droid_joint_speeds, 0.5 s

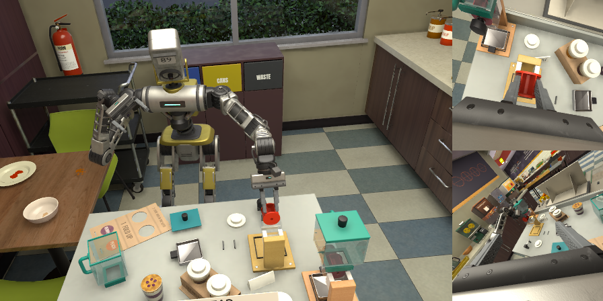R joints 50 21 -3 144 -117 92 47, 378 -86 413, 66 74 -16, 62 -65 -44, 110. L joints 78 36 -39 46 -133 82 4, 670 430 220, 49 8 -87, 13 -99 -2, 30. Torso joints 346. Base. Camera 1545 396 1043, -83 -10 -56, -7 100 -6

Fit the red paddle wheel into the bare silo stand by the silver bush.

[0.00, 0.00, 0.00, 0.00, 0.00, 0.00, 0.00, 0.00, -0.17, 0.03, 0.00, 0.04, 0.03, -0.15, 0.01, 0.79, 0.000, 0.000, 0.000, 0.000]
